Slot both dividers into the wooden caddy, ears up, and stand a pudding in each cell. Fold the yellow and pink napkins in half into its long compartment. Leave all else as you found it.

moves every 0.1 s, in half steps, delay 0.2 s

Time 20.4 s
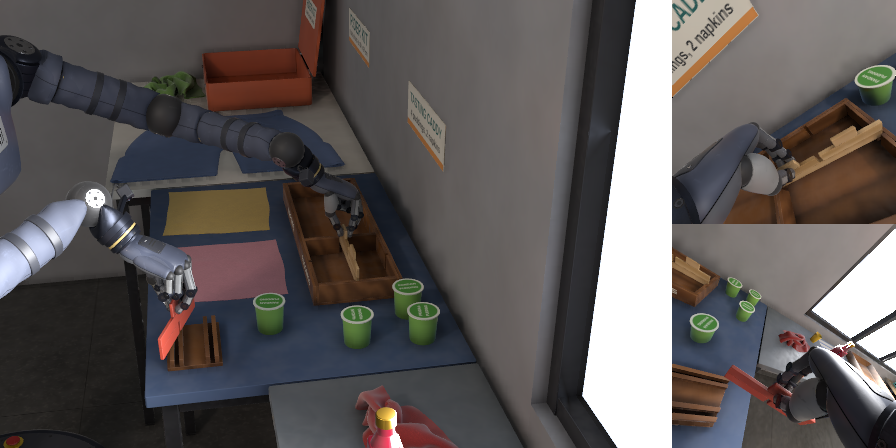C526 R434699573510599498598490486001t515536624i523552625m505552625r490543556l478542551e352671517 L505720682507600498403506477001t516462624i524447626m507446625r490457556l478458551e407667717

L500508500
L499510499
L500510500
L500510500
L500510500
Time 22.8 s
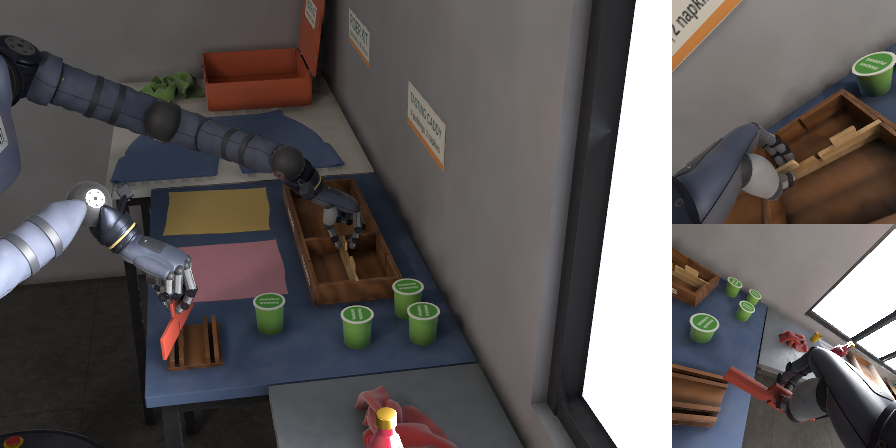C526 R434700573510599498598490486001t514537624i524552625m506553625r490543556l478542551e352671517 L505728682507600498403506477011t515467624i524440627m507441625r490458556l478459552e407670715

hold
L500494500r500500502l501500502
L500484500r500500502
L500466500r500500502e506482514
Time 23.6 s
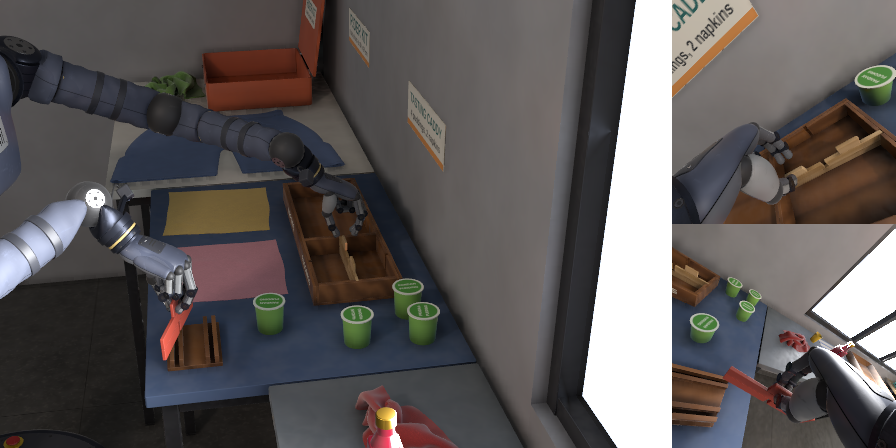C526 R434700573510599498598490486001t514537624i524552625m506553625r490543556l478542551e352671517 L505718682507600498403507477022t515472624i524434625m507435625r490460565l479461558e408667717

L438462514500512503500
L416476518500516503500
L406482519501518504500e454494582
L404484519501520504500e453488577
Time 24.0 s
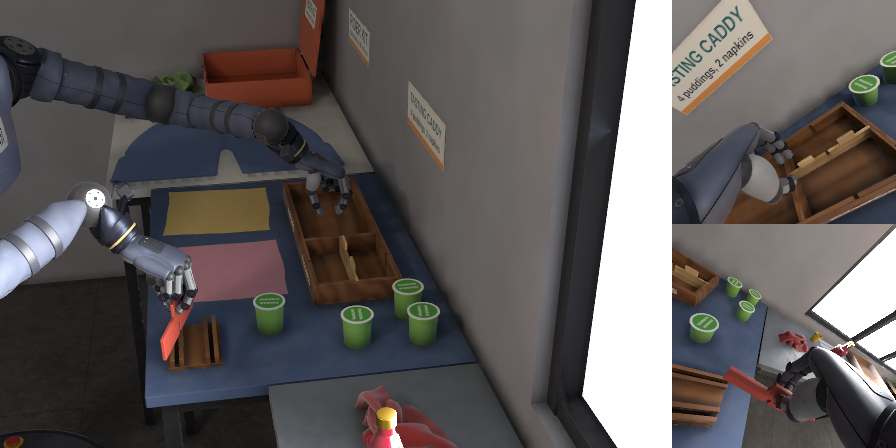C526 R434700573510599498598490486001t514537624i524552625m506553625r490543556l478542551e352671517 L495708684506600498402506483022t515472624i524434625m507435625r490460566l478461559e404664728

L402486518501520504500e450486575
L402486518501520507500
L402484518501520507500
Rt503518493 L405484518501518504500
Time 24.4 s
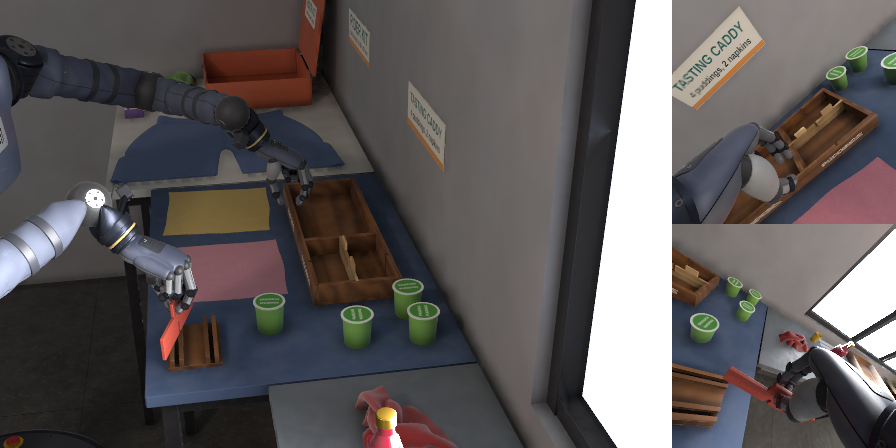C526 R434700573510599498598490486001t514537624i524552625m506553625r490543556l478542551e352671517 L473704687504600499400504497022t515472624i524434625m507435625r490460566l478461559e393663745

L415488516501516504500
L431490512501514504500
L455494508501510504500
L476496504
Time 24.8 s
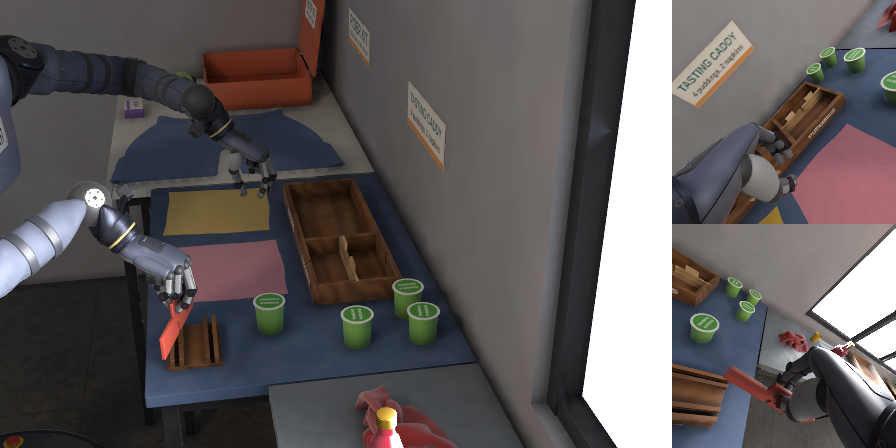C526 R434699573510599498598490486001t515537624i524552625m506553625r490543556l478542551e352671517 L454700691502600500401502510022t515472624i524434625m507435625r490460566l478461559e382658758

L490500501499502501500
hold
L500500500
hold
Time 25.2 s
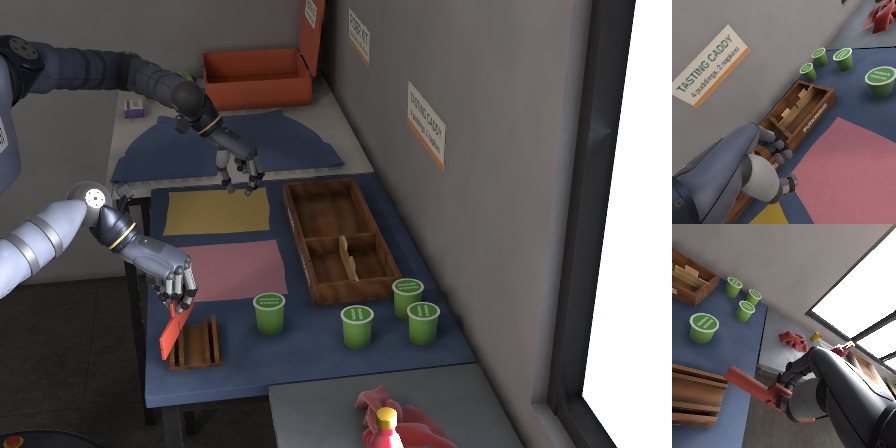C526 R434699573510599498598490486001t515537624i524552625m506553625r490543556l478542551e352671517 L449700692500600500401500514022t515472624i524434625m507435625r490460566l478461559e378655762

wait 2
B500500505
B500500515
B500500528
R500500503 L500500503 B500500540
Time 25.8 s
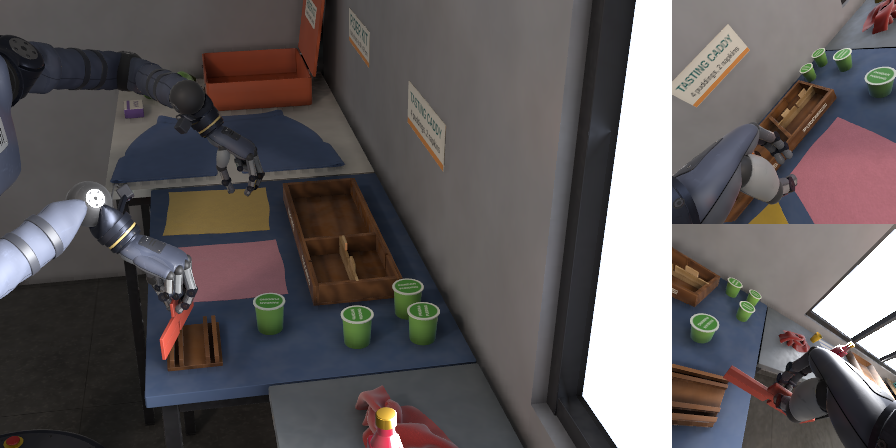C526 R434700573510599498599490487001t515537624i524552625m506553625r490543556l478542551e353671517 L449700692500600500401500513022t515472624i524434625m507435625r490460566l478461559e377655762

R501498504 L499500504 B500500549
B500500558
R499500501 L499500501 B500500565
R499500501 B500500570
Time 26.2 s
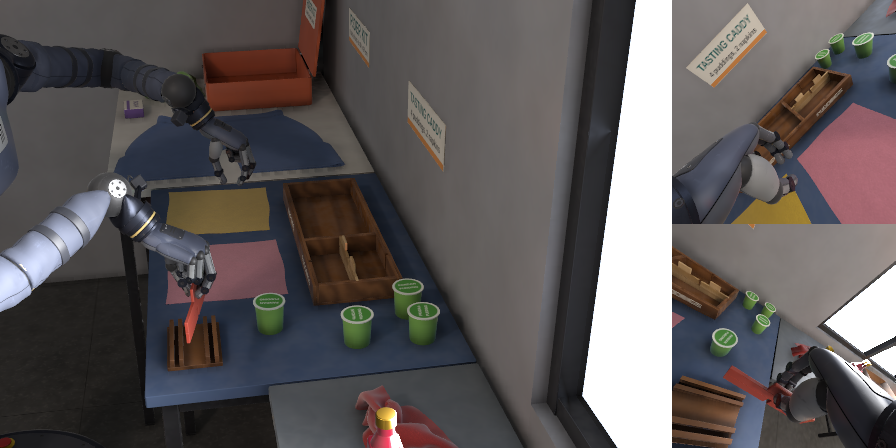C526 R441700588510599500599490498001t515537624i524552625m506553625r490543556l478542551e367671523 L442700708500600500400500502022t515472624i524434625m507435625r490460566l478461559e363655769

L499500501 B500500573
B500500576
B500500576
B500500573
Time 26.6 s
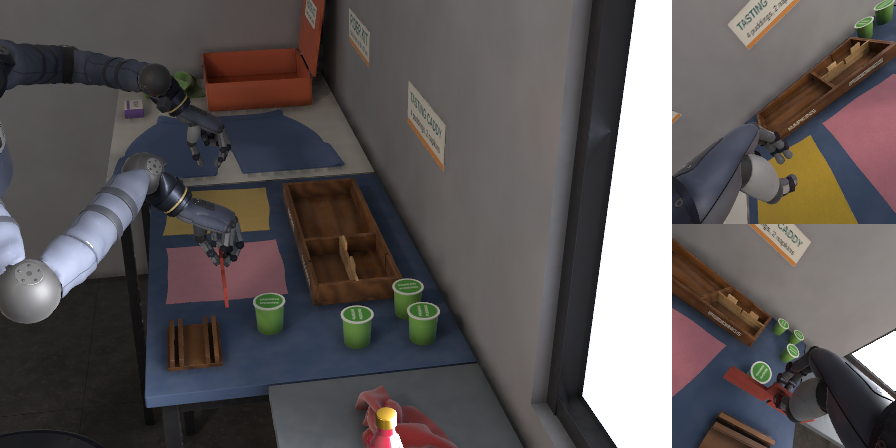C526 R450700617510599502598490519001t515537624i524552625m506553625r490543556l478542551e391672538 L424700734500600500402500481022t515472624i524434625m507435625r490460566l478461559e334655777

B500500569
B501500564
B501500556
B500500547
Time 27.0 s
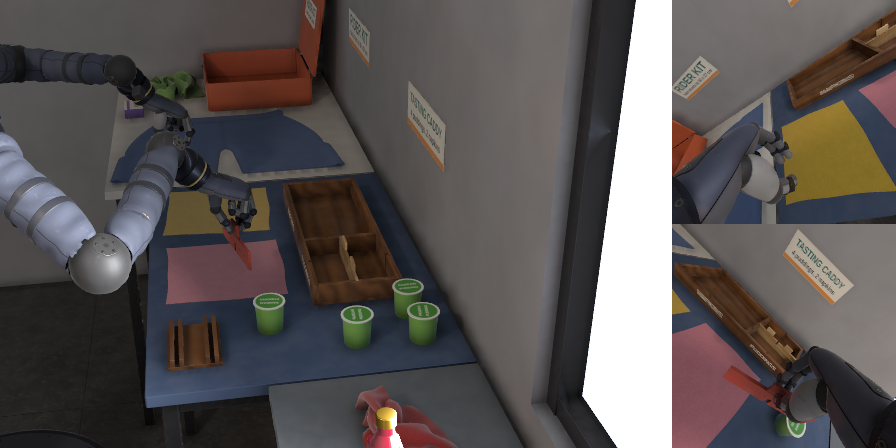C526 R451699649510599504591490540001t515537624i524552625m506553625r490543556l478542551e412672558 L400700757500600500409500459022t515472624i524434625m507435625r490460566l478461559e303655779

B500500537
L500498497 B500500526
R501500496 L503498497 B500500514
B503500505
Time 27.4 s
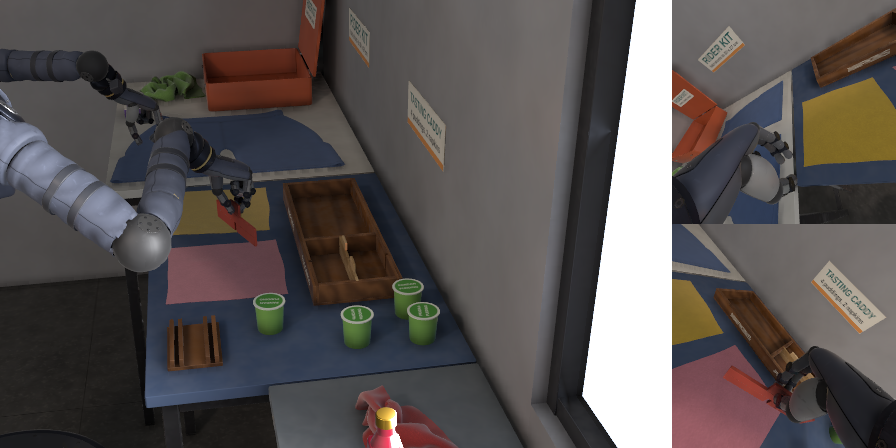C526 R449699670509599505584490554001t515537624i524552625m506553625r490543556l478542551e423672575 L382700770501600500416500446022t515472624i524434625m507435625r490460566l478461559e282655776

B512500503
B526500507
B540500513
B550501517
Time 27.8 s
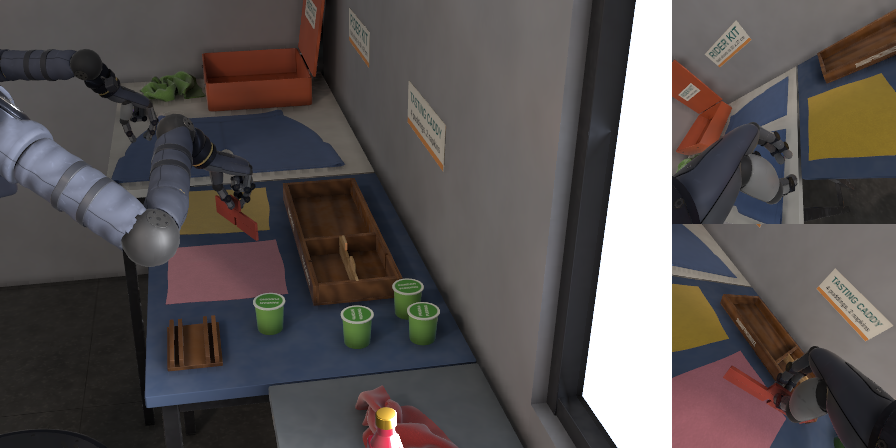C526 R449699674509599506582489556001t515537624i524552625m506553625r490543556l478542551e427671579 L380699772501600500417501444022t515472624i524434625m507435625r490460566l478461559e280655777

L507506504 B556501519
L501502501 B558501518
B555501517
B549501516
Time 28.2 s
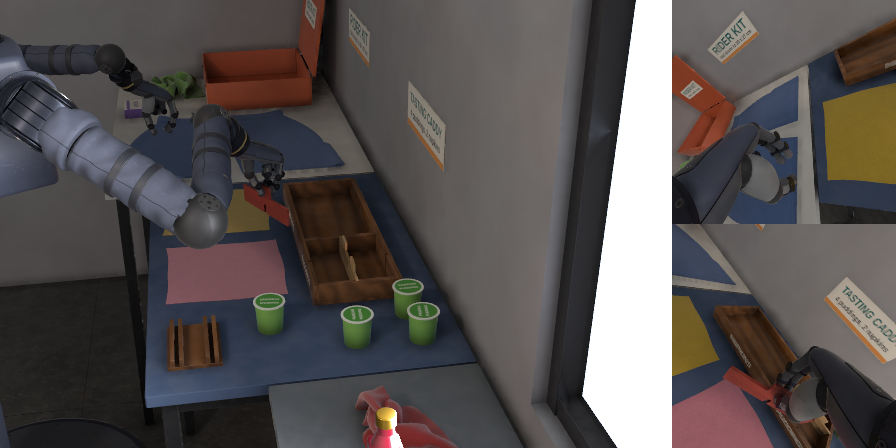C526 R465700693509599506580490560001t515537624i524552625m506553625r490543556l478542551e446671596 L392700788500600500420500440022t515472624i524434625m507435625r490460566l478461559e291655787

B540501512
B527500507
R496496496 B512500502
hold
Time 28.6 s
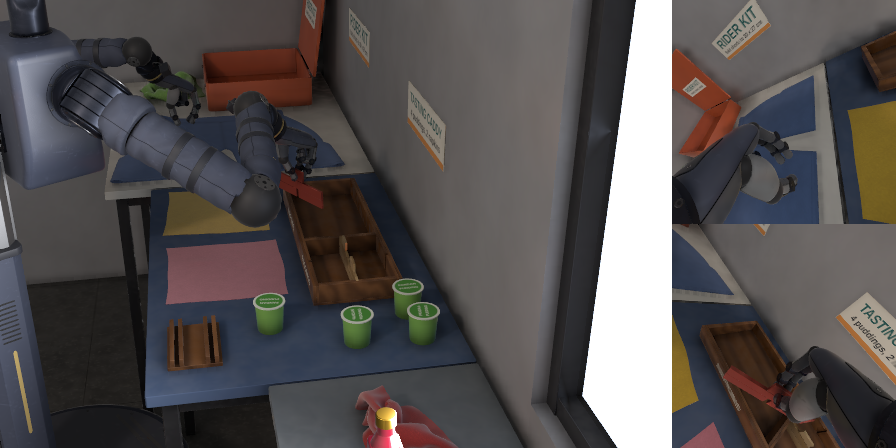C526 R481700714508599506577490564001t515537624i524552625m506553625r490543556l478542551e466671615 L402700804500600500423500436022t515472624i524434625m507435625r490460566l478461559e302655798

hold
hold
hold
R509504494500494500500
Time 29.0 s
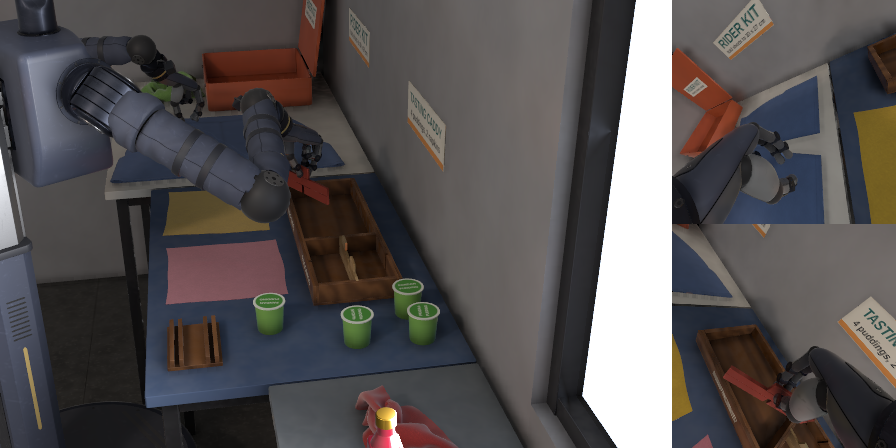C526 R482699716508599506576490564001t515537624i524552625m506553625r490543556l478542551e469671618 L404700806500600500423500436022t515472624i524434625m507435625r490460566l478461559e304655800

R512502477500486500500
R517502461500476503500
R523506452500470503500
R529508449500468503500
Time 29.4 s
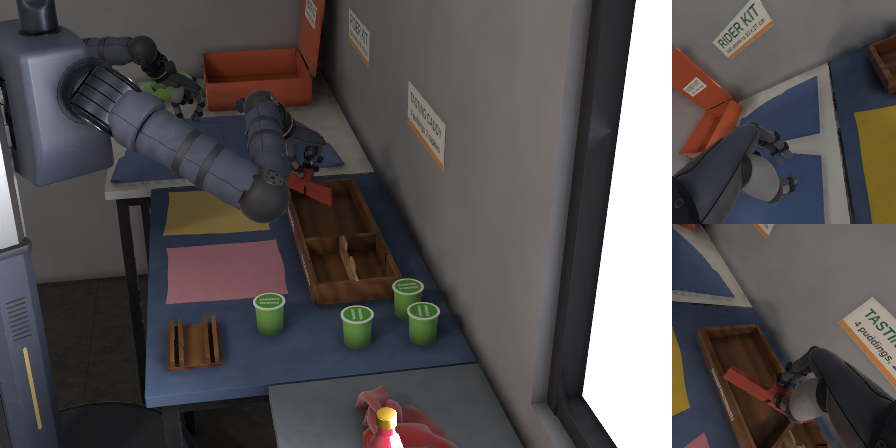C526 R484700713508599507573490568001t515537624i524552625m506553625r490543556l478542551e469670613 L404700806500600500423500436022t515472624i524434625m507435625r490460566l478461559e304655800

R530508451500466503500
R530506451500466503500
R529506449500466503500
R529506449500466503500
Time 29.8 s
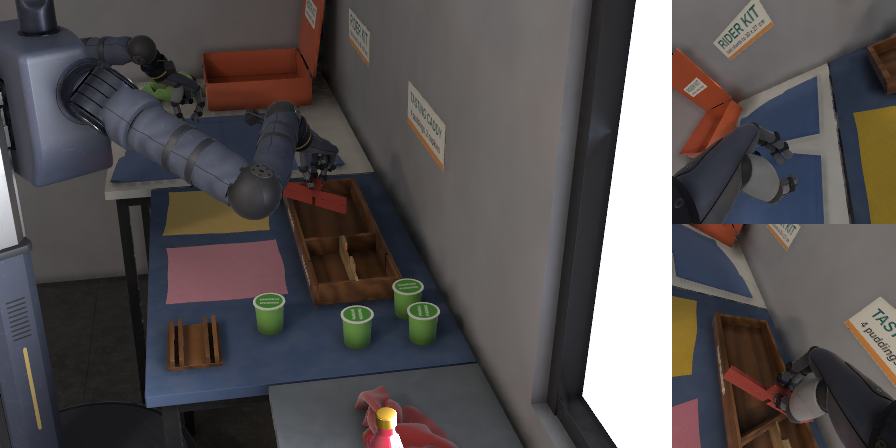C526 R489702703504600508554491583001t515537624i524552625m506553625r490543556l478542551e466660598 L404700806500600500423500436022t515472624i524434625m507435625r490460566l478461559e304655800

R529506449500466503500
R529506449500466503500
R529506449500466503500
R529506449500466503500
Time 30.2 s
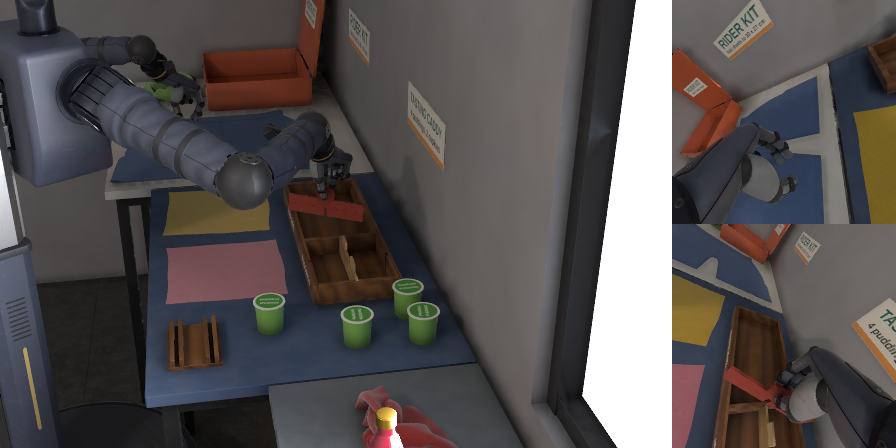C526 R496703692500600508531493595001t515537624i524552625m506553625r490543556l478542551e463651589 L404700806500600500423500436022t515472624i524434625m507435625r490460566l478461559e304655800

R527508451500466503500
R527508451500466503500
R526508452501466501500
R522516459501472501500
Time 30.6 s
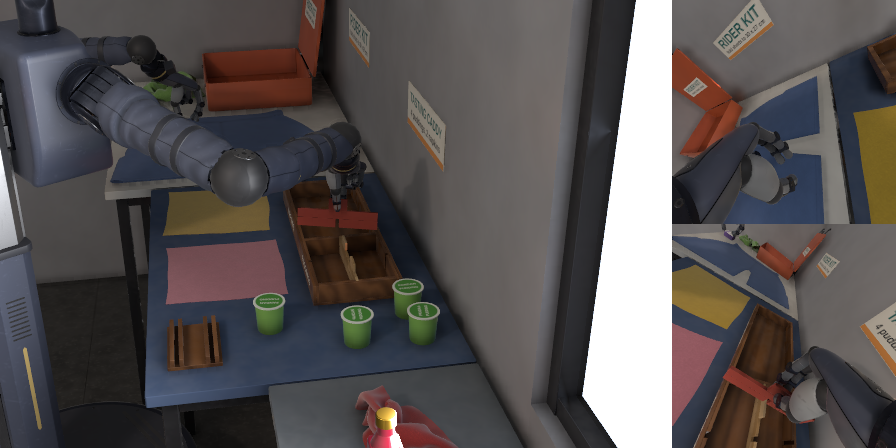C526 R502705680496600507506493600001t515537624i524552625m506553625r490543556l478542551e462649587 L404700806500600500423500436022t515472624i524434625m507435625r490460566l478461559e304655800

R517524469499482501500
R510528485497490500500
R501524496
R499514499
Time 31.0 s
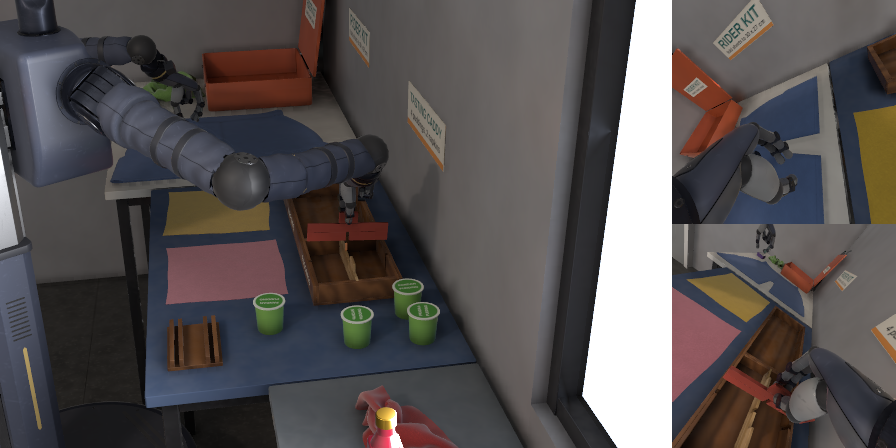C526 R507708671493600507486492599001t515537624i524552625m506553625r490543556l478542551e463651589 L404700806500600500423500436022t515472624i524434625m507435625r490460566l478461559e304655800

R500504500
hold
hold
hold
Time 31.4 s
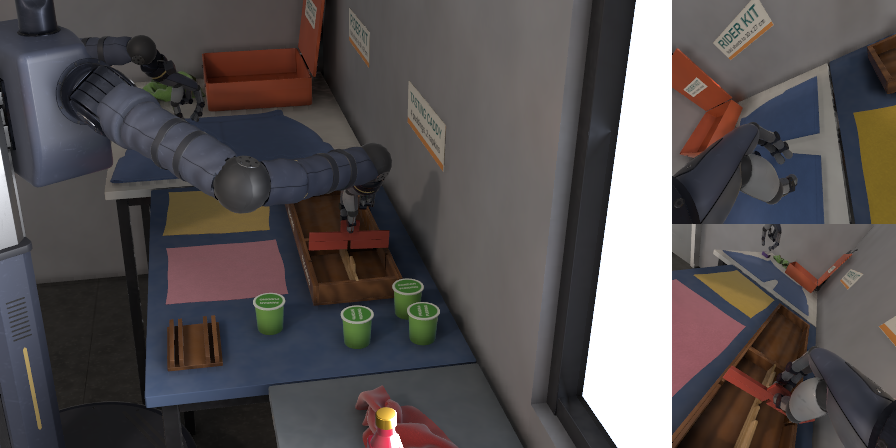C526 R508711671494600506485493599001t515537624i524552625m506553625r490543556l478542551e463653590 L404700806500600500423500436022t515472624i524434625m507435625r490460566l478461559e304655800

R499504499
R497508497
R497510500503502500500
R497510500
R499508499500500500500
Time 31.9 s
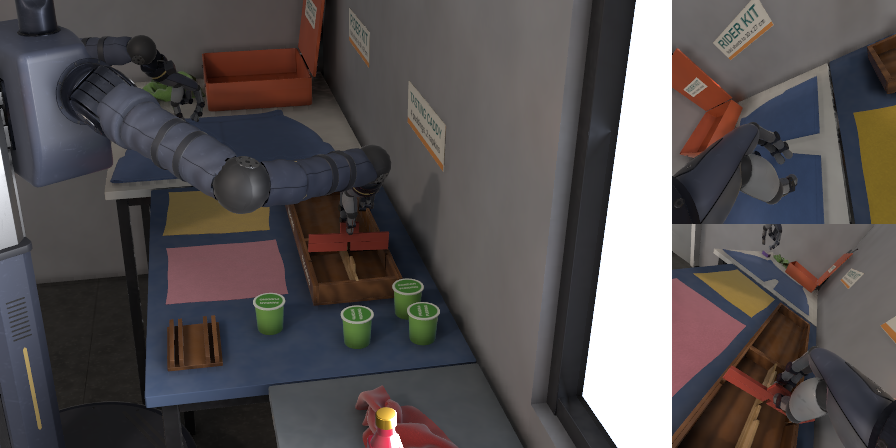C526 R507713671494600507485493599001t515537624i524552625m506553625r490543556l478542551e463653589 L404700806500600500423500436022t515472624i524434625m507435625r490460566l478461559e304655800

R500508500
R500508500
R500508500
R500508500
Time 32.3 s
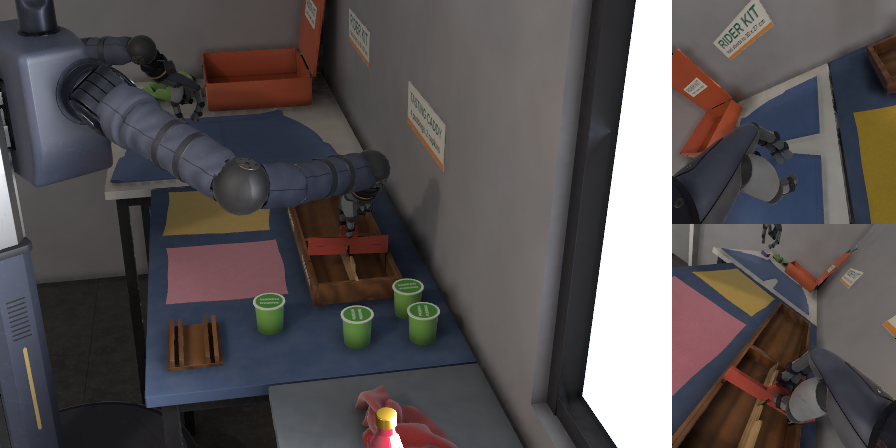C526 R507715671494600507485492599001t515537624i524552625m506553625r490543556l478542551e462654589 L404700806500600500423500436022t515472624i524434625m507435625r490460566l478461559e304655800

R500508500
R501506501
R504504501
R504502501501500499500
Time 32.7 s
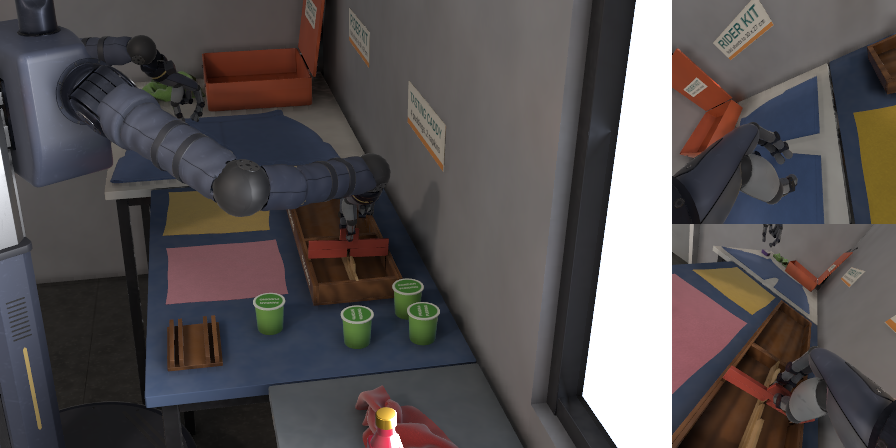C526 R507717671494600507485492599001t515537624i524552625m506553625r490543556l478542551e462655590 L404700806500600500423500436022t515472624i524434625m507435625r490460566l478461559e304655800

R500504500501500496500
R499506499501500493500
R496508499500500492500
R497508500501500493500 L500500500
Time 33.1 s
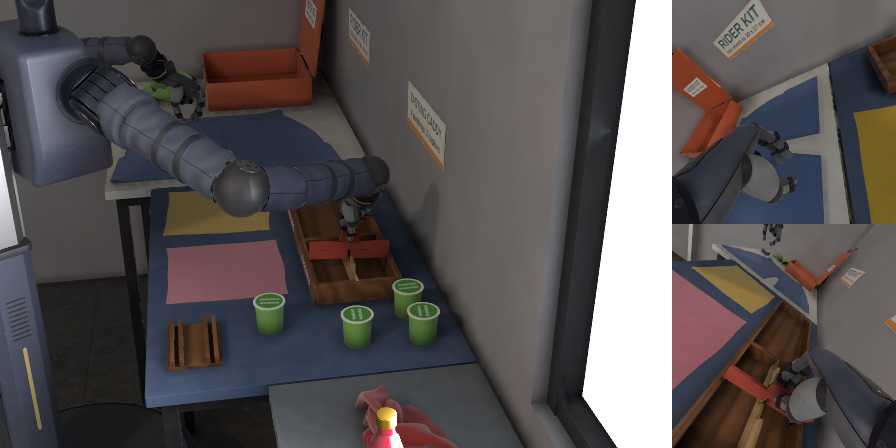C526 R508717671496600508485492599001t515537624i524552625m506553625r490543556l478542551e462655590 L404700806500600500423500436022t515472624i524434625m507435625r490460566l478461559e304655800

R499510499
R499510499500500500500
hold
hold
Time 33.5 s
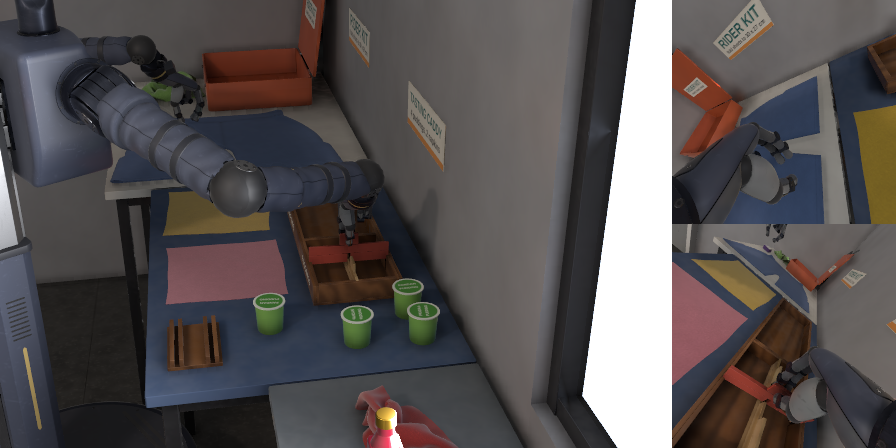C526 R507719670499600509485491598001t515537624i524552625m506553625r490543556l478542551e461654588 L404700806501600500423500436022t515472624i524434625m507435625r490460566l478461559e304655800

R500500500
hold
hold
R499504499
R497506500
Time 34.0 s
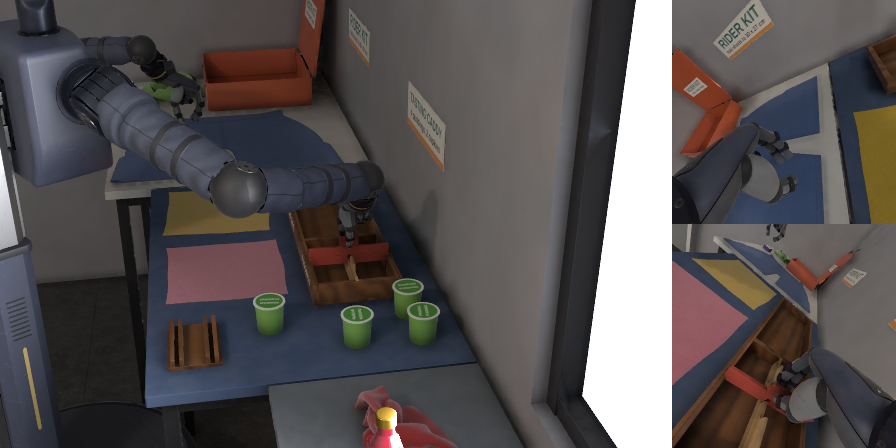C526 R507720671499600508485492598001t515537624i524552625m506553625r490543556l478542551e461655588 L404700806500600500423500436022t515472624i524434625m507435625r490460566l478461559e304655800

R499508499
R499510499
R499512499
R499512499
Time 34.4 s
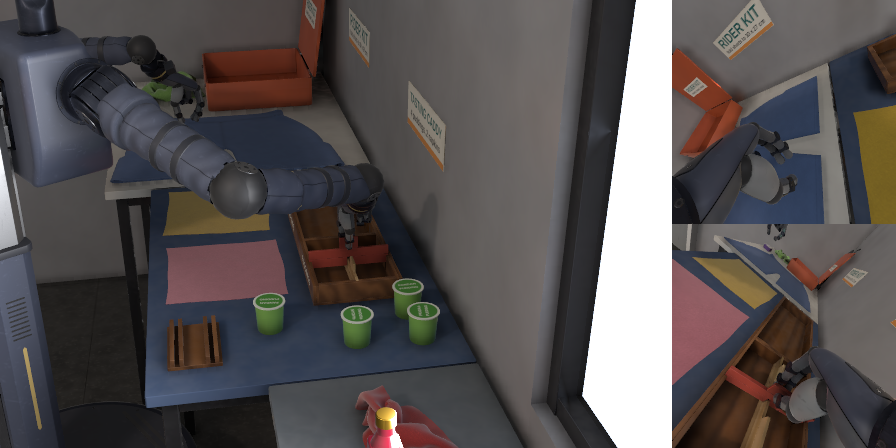C526 R507721670499600508485492598001t515537624i524552625m506553625r490543556l478542551e461655588 L404700806500600500423500436022t515472624i524434625m507435625r490460566l478461559e304655800

R500512500
R500510500
R500510500
R500510500
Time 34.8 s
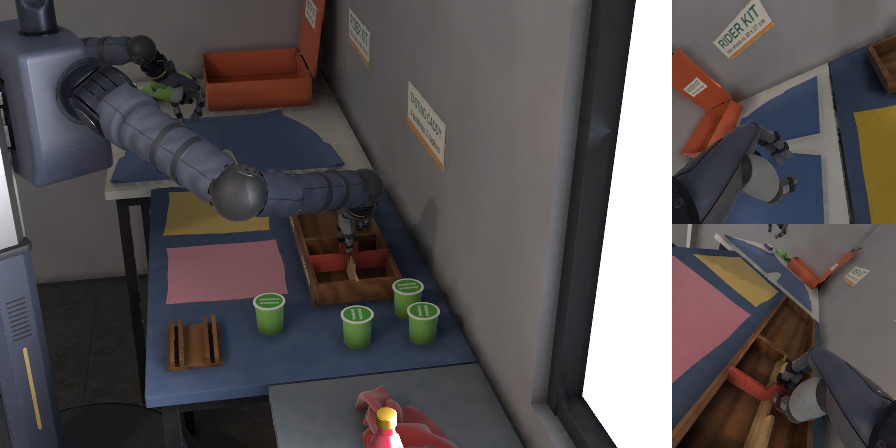C526 R507724670499600508485492598001t515537624i524552625m506553625r490543556l478542551e461656589 L404700806500600500423500436022t515472624i524434625m507435625r490460566l478461559e304655800

R500510500e503500503
R500510500e503498503
R501508501
hold
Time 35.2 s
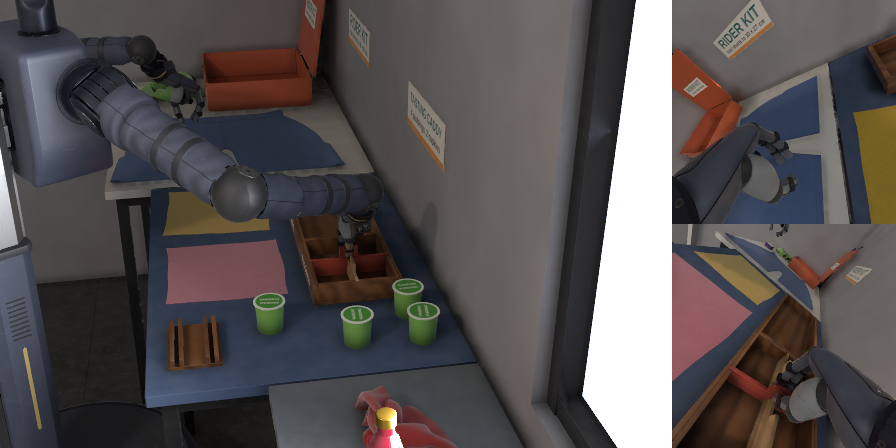C526 R507726670499600508485492598001t515537624i524552625m506553625r490543556l478542551e461657589 L404700806500600500423500436022t515472624i524434625m507435625r490460566l478461559e304655800

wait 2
Rt502514495i498492497m500493497
Rt501505498i499497499m500497499
Rt500499500i500501500m500501500
Rt500498500i500502500m500502500
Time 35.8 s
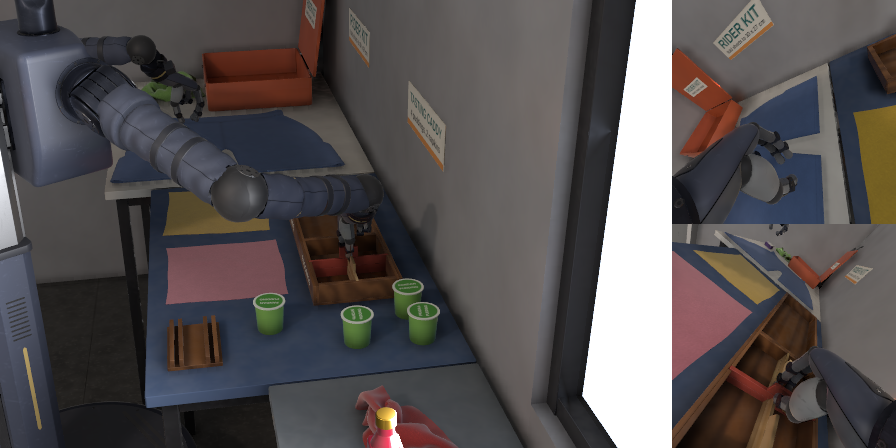C526 R507727670499600509485491598001t515537624i524552625m506553625r490543556l478542551e461657590 L404700806500600500423500436022t515472624i524434625m507435625r490460566l478461559e304655800

Rt500498500i500503500m500503500
Rt500496500i500504500m500504500
Rt500490501i500510500m500512500r500498503l500499501
Rt500489501m500513500r500498506l501498505
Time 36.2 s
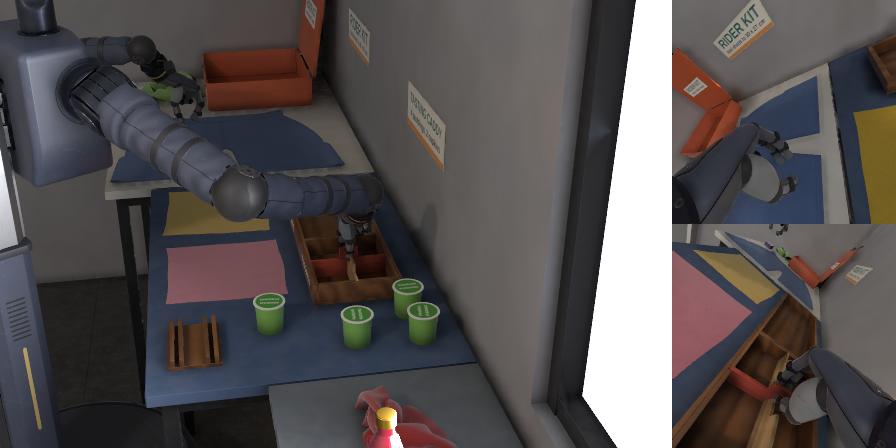C526 R507727670499600508485492598005t515535623i524555625m506555625r490543556l478542551e461657590 L404700806500600500423500436022t515472624i524434625m507435625r490460566l478461559e304655800

Rt499488501i500507500m500512500r500498506l500498504
R499504499t499490501m500507500r500500503l501499506
R499504496t499491501m501504500r500500502
R500496494t500498501m501503500r500500504l501499504
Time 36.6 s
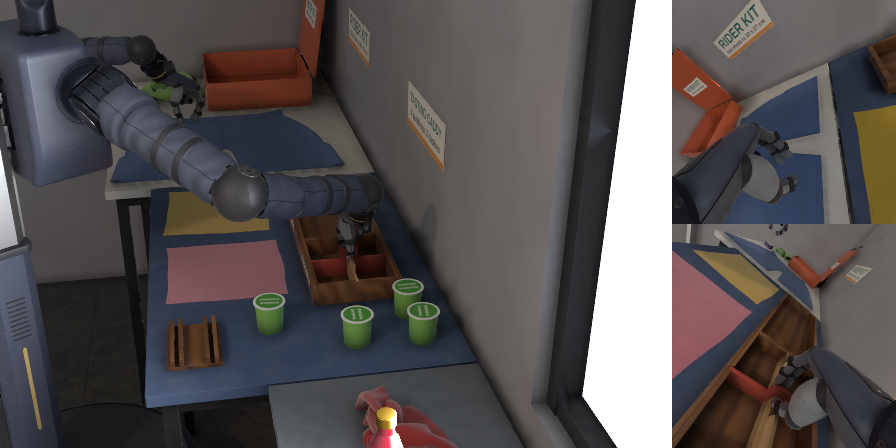C526 R507727671499600508485491598023t515528624i524564625m506568625r490541561l478540554e461657590 L404700806501600500423500436022t515472624i524434625m507435625r490460566l478461559e304655800

R500484494t501505500i500497500m500498500r500500503
R501466496t501512498i499494499m500494499r500500499l500500499
R499452499t502518495i499491498m500490498r500500497l500500497
R499456501t501513496i499495498l501500497
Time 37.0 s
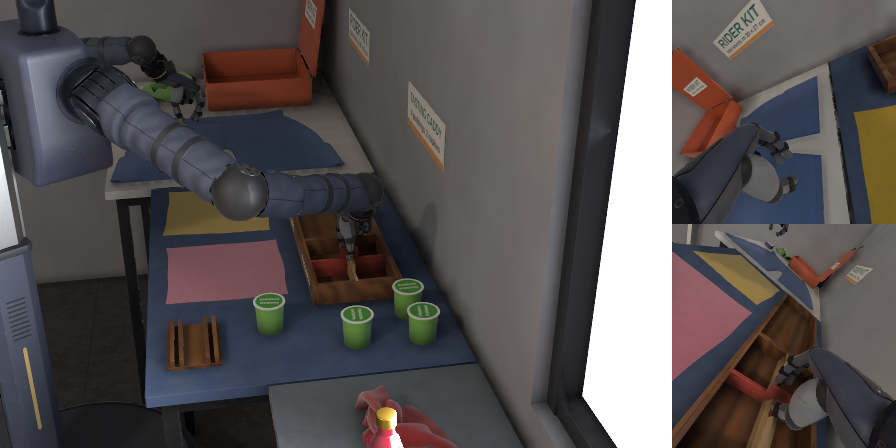C526 R507726670499600508485492599026t515527624i524565625m506571625r490540565l479539559e461656589 L404700806500600500423500436022t515472624i524434625m507435625r490460566l478461559e304655800

R500470500t499490502i501506501m500500501r500500502l500500502
R501486501i501508502m500503502r500500502l500500502
R501496501r500500502
Rt500496501r500500502l500500501
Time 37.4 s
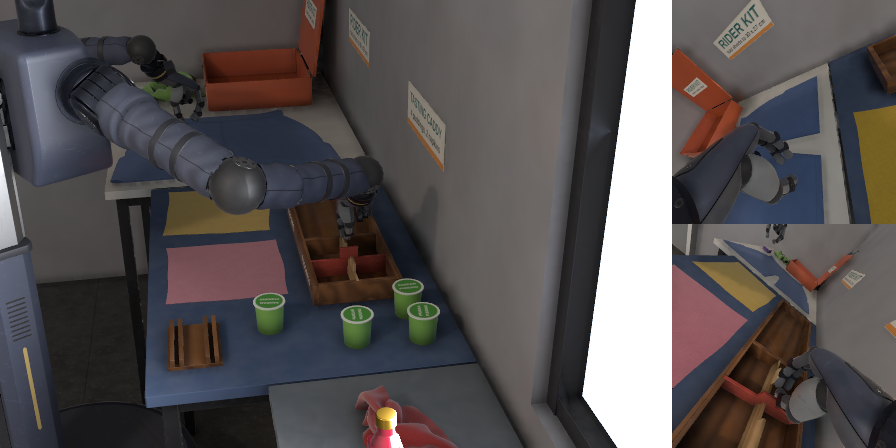C526 R507717670499600508485492598005t516541621i523559624m506562623r490540563l479539557e461652587 L404700806501600500423500436022t515472624i524434625m507435625r490460566l478461559e304655800

hold
Rt500497500i500503500m500503500
R506498492500502500500t500489500i500512500m500512500
R513498482500506500500t500481500i500519500m500519500
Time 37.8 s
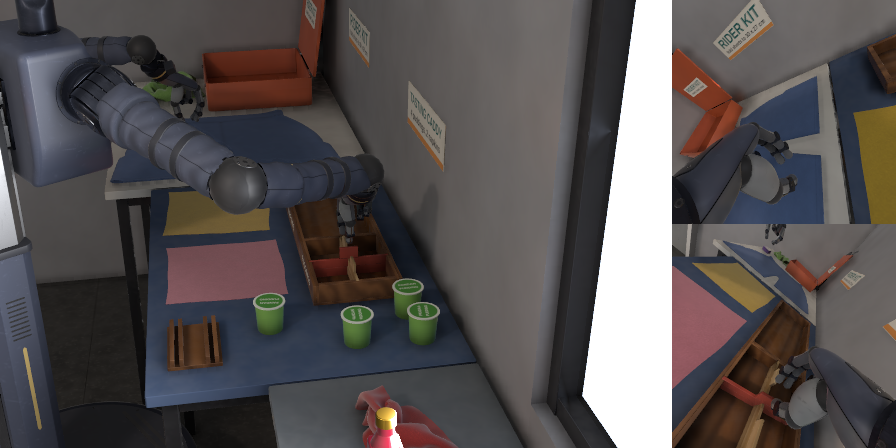C526 R507716670499600508485492598022t515528624i524565626m506565625r490540566l479539559e461652587 L404700806500600500423500436022t515472624i524434625m507435625r490460566l478461559e304655800

R527498465500514500500t500477500i500522500m500522500
R539500448500520500500t500484500
R549498435499524501500
R556498426499528501500
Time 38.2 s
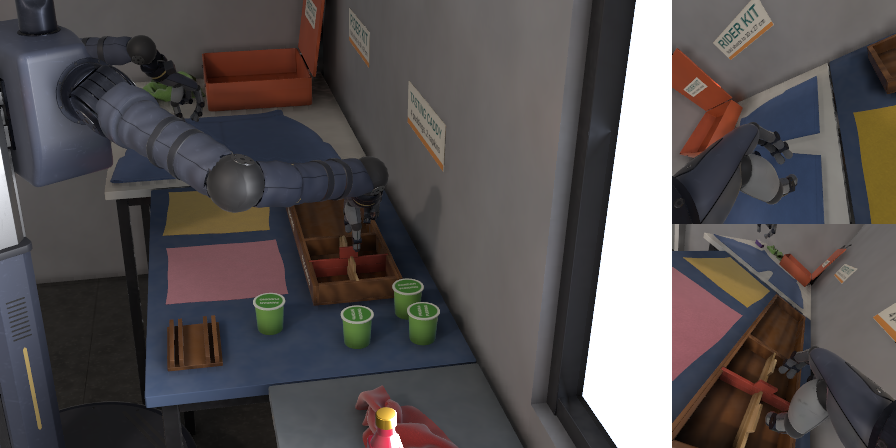C526 R511716665500600509492492599066t515507624i524587626m506587625r490540566l479539560e461651586 L404700806500600500423500436022t515472624i524434625m507435625r490460566l478461559e304655800

R559498423497530500500
R559498423497530500500
R557496424497528500500
R553498428497528500500
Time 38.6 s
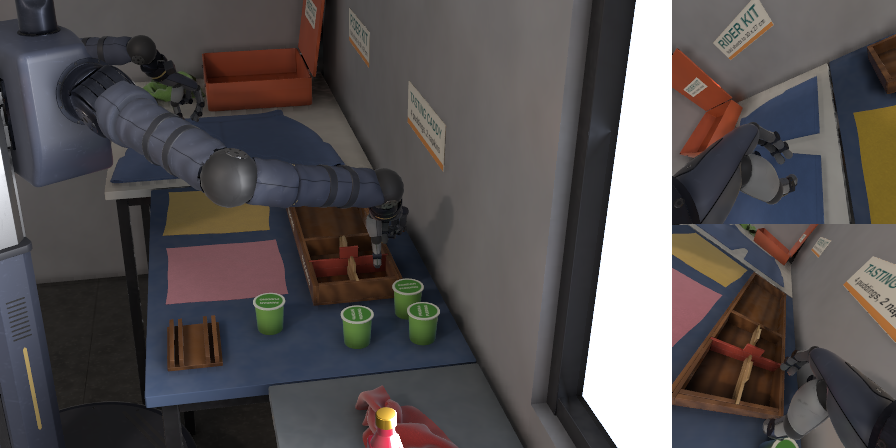C526 R524716648501600507514493599074t515502624i524591626m506591625r490540566l479539560e459647583 L404700806500600500423500436022t515472624i524434625m507435625r490460566l478461559e304655800

R542510442497522500500
R529522461500514500500
R516526482500506500500
R506524494
